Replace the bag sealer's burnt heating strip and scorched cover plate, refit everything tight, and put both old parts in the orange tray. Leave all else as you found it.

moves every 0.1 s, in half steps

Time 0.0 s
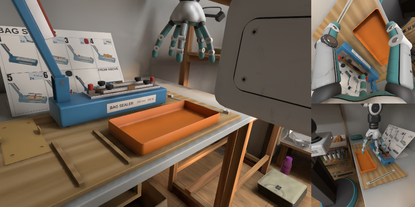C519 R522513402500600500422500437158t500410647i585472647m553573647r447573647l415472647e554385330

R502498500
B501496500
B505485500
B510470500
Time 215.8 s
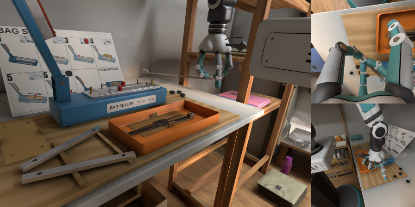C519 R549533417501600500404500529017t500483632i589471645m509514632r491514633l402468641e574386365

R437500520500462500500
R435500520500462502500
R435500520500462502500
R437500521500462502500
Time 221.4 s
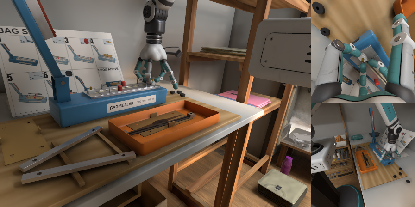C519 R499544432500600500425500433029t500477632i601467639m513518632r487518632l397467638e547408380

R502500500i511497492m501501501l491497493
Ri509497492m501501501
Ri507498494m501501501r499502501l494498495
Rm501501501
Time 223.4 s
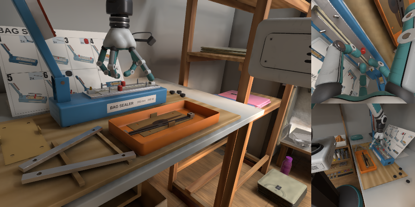C519 R473533402501600500425500434027t500478633i613464629m513517633r487517632l387464629e538403363

hold
hold
hold
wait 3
R502506500
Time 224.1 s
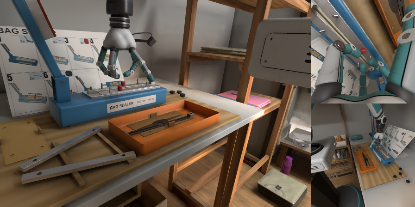C519 R473534402500600500425500434027t500478633i613464629m513517633r487517632l387464629e538403363

R502518501
R502534501
R502540501
R502534500
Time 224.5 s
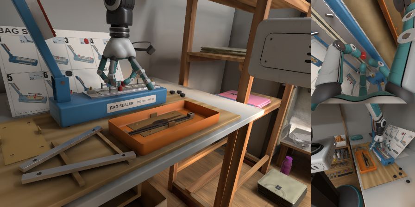C519 R473541402500600500425500434027t500478633i613464629m513517633r487517632l387464629e535406365

R502522500
R504510499
hold
hold
Rt500502500m499499500r501499500
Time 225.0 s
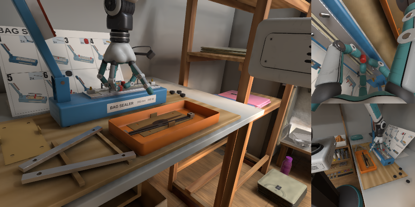C519 R473544402500600500425500434027t500478633i613464629m513517633r487517632l387464629e534408365

Rt500505500m497496500r503496500
Rt500505500
Rt500505500m497496500r503496500
Rt500505500m497496500r503496500
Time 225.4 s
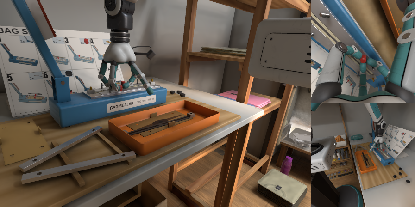C519 R473543402500600500425500434018t500483633i613464629m510514633r490514632l387464629e534408365

Rt500505500m497496500r503496500
Rt500505500m497496500r503496500
Rt500502498i500500501m498498498r502498498l500500501
Rt500507493i497501503m496494494r504495494l504501504
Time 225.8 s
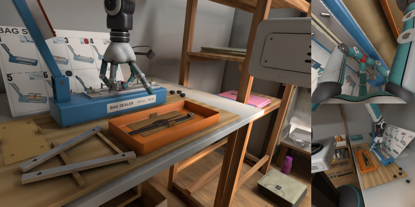C519 R473543402500600500425500434012t500486634i613463629m509512634r491512634l387463629e534408365

Rt500512489i494502505m493491490r507491490l506502505
R502498500t500513489i492502507m493490490r507491491l508502507
Ri493502505l507502506
Ri496501503m493491492l505501504
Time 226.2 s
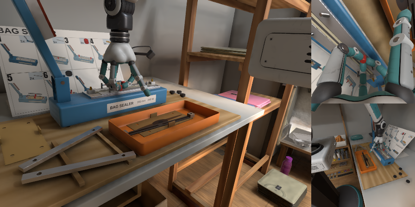C519 R473543402500600500425500434011t500487632i604466637m508511632r492511632l396466637e534408365

Ri497501502l504501503
Rl503501502
R502496500
R502490500
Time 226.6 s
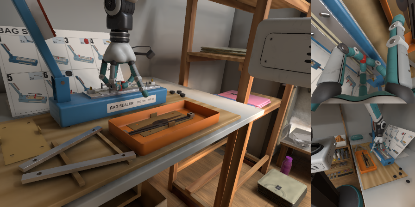C519 R473543402500600500425500434011t500487632i597468642m508511632r492511632l400467640e534408365

R502480500i502499498l502501501
R499466496l503501502
R490456494
R472454486r506490492l504501502
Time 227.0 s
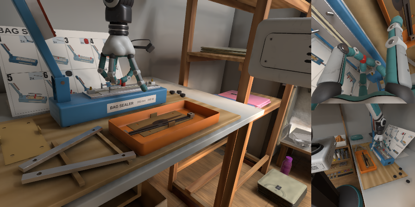C519 R471537401500600500425500434011t500487632i595469643m508511632r492511632l402468641e536405364

R455462476
R439480468
R430500466i505499497l503501501
R439514470
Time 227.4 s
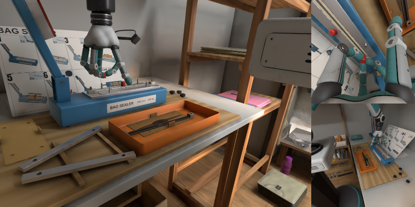C519 R459533395500600500425500434011t500487632i595469643m508511632r492511632l406469643e531408360

R455518476l504501502
R476516485
R492512494
R502506500
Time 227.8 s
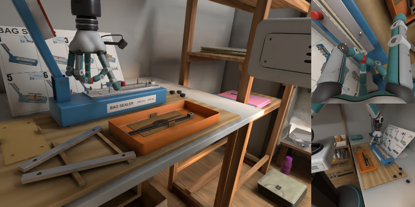C519 R452537391501600500425500434011t500487632i599468640m508511632r492511632l410470645e527412359

R502500500
R502498500
hold
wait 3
R502500500
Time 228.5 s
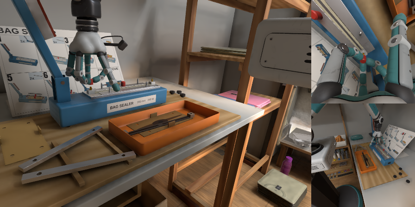C519 R452537392500600500425500434011t500487632i599468640m508511632r492511632l410470645e527413359

R502504500
R504508499
R504508499
R504510499
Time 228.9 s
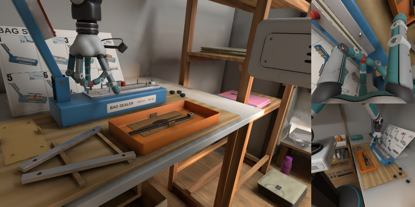C519 R452539391500600500425500434011t500487632i599468640m508511632r492511632l410470645e526413360

R502510500
R502510500
R502508500
R502508500
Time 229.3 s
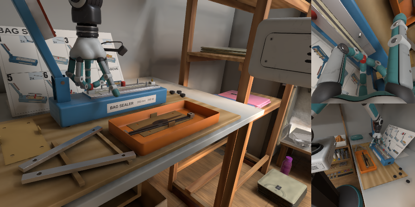C519 R452541391500600500425500434011t500487632i599468640m508511632r492511631l410470645e525415360

R502512500
R504514499
hold
R502512501
hold
Rt500512491r506491494l501501500
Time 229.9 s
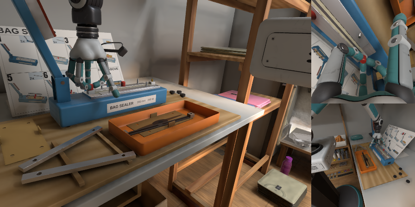C519 R452542391500600500425500434011t500487631i599468640m508511631r492511631l411471645e525415360

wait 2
R502508501t500506496m496495497r503495497
R502504501t500500499m500499500r500499500l499499500
R504502501t500499500m500501500r500501500
R504500501t500499500m500501500r499501500
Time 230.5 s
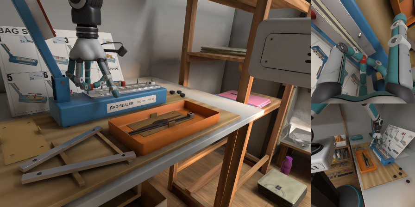C519 R452542391500600500425500434013t500485631i599468640m509511632r492511631l410470645e525415360

R504498501t500499500m500501500r499501500
Rt500499500m500501500r499501500
R504496499t500495500i501500499m503504500r497504500l499500499
R502494500t500493501i506498495m504506500r495507501l488497493
R502484500i509497493m504506501r496505502l484495490
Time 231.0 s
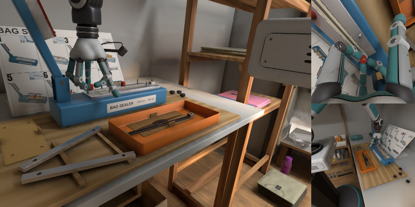C519 R452541391500600500425500434022t500481632i599468641m512515632r489515631l408470644e525415360

R504474501t500497501i509497493m502503501l487496492
R513460509m500501501l488496491
R522452521i507497493l491497493
R537452542i506498494l493498494
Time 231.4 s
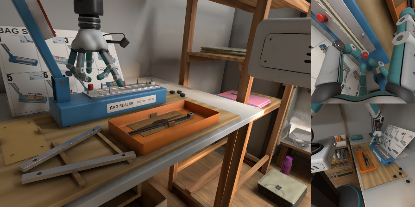C519 R454534394500600500425500434028t500478633i608465634m513518633r487518633l391465633e529410360

R554464561
R568480576l499500499
R571494581l497499497
R563506571
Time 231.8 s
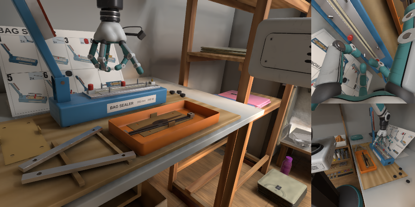C519 R466529409500600500425500434028t500478633i612464629m513518633r487518633l390464632e536406366

R548514554
R528518532
R514516515
R507508504
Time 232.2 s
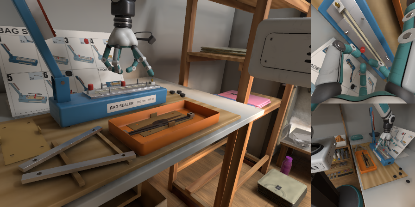C519 R472533417500600500425500434028t500478633i612464629m513518633r487518633l389464631e538407370

hold
hold
hold
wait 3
R502508500
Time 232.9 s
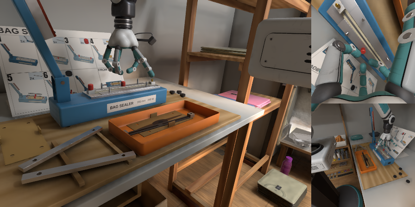C519 R473534417500600500425500434028t500478633i612464629m513518633r487518633l389464631e538407370

R502520500
R502534500
R502540500500498502500
R502536500
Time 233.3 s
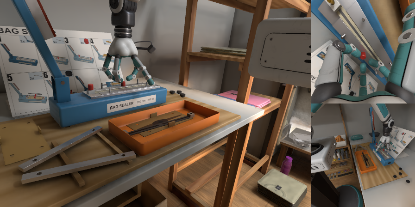C519 R473541417500600500425500433028t500478633i612464629m513518633r487518633l389464631e535411372

R502524500
hold
hold
hold
Rt500504500m498497500r502497500l499499498
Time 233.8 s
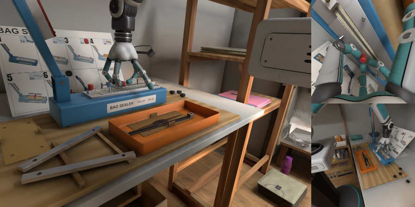C519 R473544417500600500425500433028t500478633i612464629m513518633r487518633l389464631e534412373

Rt500505500m497496500r503496500
Rt500505500m497496500r503496500
Rt500505500m497496500r503496500
Rt500505500m497496500r503496500
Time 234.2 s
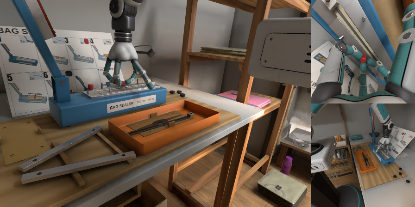C519 R472544417500600500425500433018t500484633i612464629m510514633r490514633l391464633e534412373

Rt500505500m497496500r503496500l496499496
Rt500503500r503496500
Rt500503497i500500501m498497497r502498497
Rt500508493i498501502m495494493r504494493l499500499
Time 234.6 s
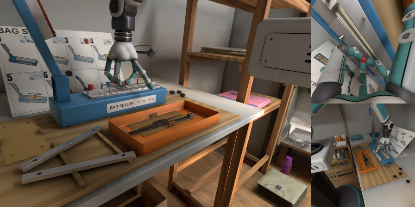C519 R472543417500600500425500433012t500486633i613463629m509512633r492512633l392464633e534412373

Rt500512489i494502505m493490490r507491490l502501501
Rt500512490i494502505m493490491r507490491l504502504
Ri494502505l504502504
Ri494502505l503501502
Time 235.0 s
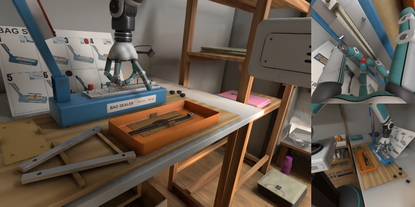C519 R473544417500600500425500433011t500487632i606466635m508511632r492511632l397467638e534412373

Ri494502505l503501502
Ri494502504l502500501
R504494499i494502504
R504486501t500512490i493502504
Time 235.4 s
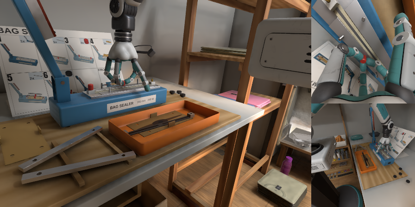C519 R473543417500600500425500433011t500487632i599468640m508511632r492511632l403468642e535412373

R509474504i493502504l497499498
R521464509i493502504
R540462521i493502503
R561464532
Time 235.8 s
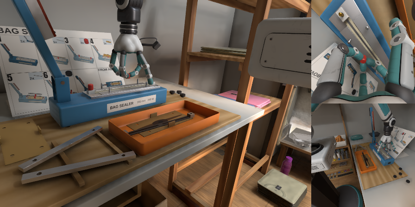C519 R478536421499600500425500433011t500487632i591471644m508511632r492511632l402468641e539408372

R576474543
R588488549
R583502544
R564510536
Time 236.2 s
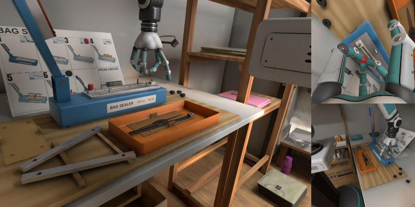C519 R495535430499600500425499434011t500487632i589471645m508511632r492511632l402468641e547403376

R543514523
R523514511
R511510503
hold
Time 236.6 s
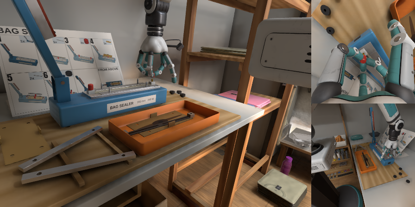C519 R499538433500600500425500433011t500487632i589471645m508511632r492511632l402468641e549404378

hold
hold
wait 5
R502502500
R502506500r506491493
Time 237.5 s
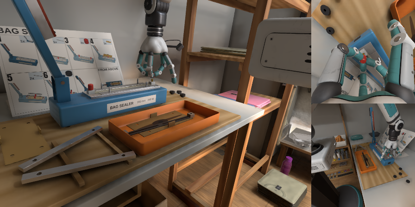C519 R499538433500600500425500433011t500487632i589471645m508511632r492511632l402468641e549404378

R504510499
R504510499
R504510499
R502510500
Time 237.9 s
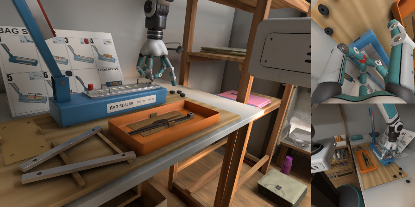C519 R499540433500600500425500433011t500487632i589471645m508511632r492511632l402468641e548405379

R502510500
R502510500
R504512499
R504512499
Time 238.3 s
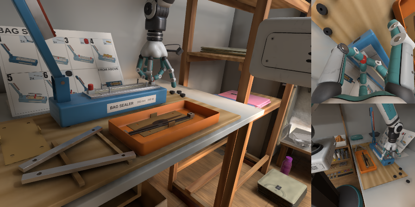C519 R499542433499600500425500433011t500487631i589471645m508511632r492511631l402468641e547406380

hold
R502510500500500498500
hold
hold
R504506499t500509493m494493494r504493495l499500499
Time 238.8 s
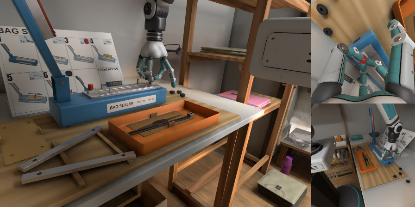C519 R499542433500600500425500433011t500487631i589471645m509511632r492511631l402468641e547407380

R504504499t500503498m498497498r501497499
R504502499t500499500m500500501r501500500l499500500
R504498499m500501500r500501500
Rt500499500m500501500r499501500
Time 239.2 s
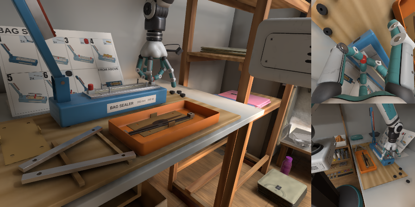C519 R499542433500600500425500433013t500486632i589471645m509512632r492512631l403468642e547406380

R504498499t500499500m501501500r499501500
Rt500497500i503499499m502503500r498503500l498499499
R502494500i504499498m501502500r499502500l498499498
R502486500l498499499
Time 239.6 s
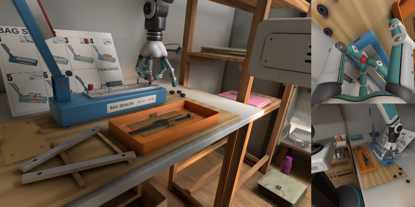C519 R499541433500600500425500433019t500483632i591470644m511514632r490514631l401468640e547406380

R502474500500502500500i511497494l493498495
R503458495500504500500i515495491r499500500l490497492
R499444486500510500500t500500501r499500501
R491446465500522500500i511496492
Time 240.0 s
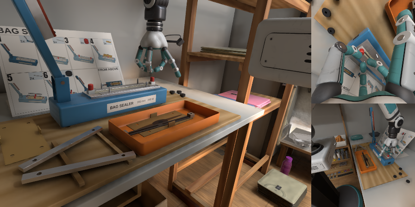C519 R498532431500600500422500438019t500482632i605466635m510514632r490514632l394466635e550402376

R486460444500538500500i508497494l496499496
R481484420500554500500
R472504402500566500500i503499497
R470516392500572500500
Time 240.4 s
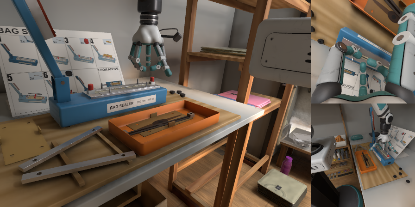C519 R493530412501600501403501475019t500482633i611464631m510514632r489514632l394466635e550396367

R469518390498576500500
R471518390499576502500
R471518390500576502500i503499497
R471518388500576500500
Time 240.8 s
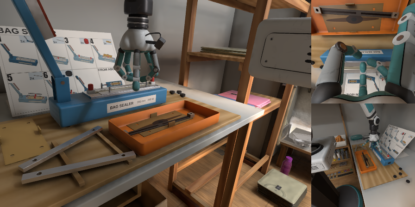C519 R486534389500600501405500531019t500482633i611464631m510514632r489514632l394466635e546395357

R469520390498576500500
R469520390499576502500
R469518390499578502500
R471518390498578500500
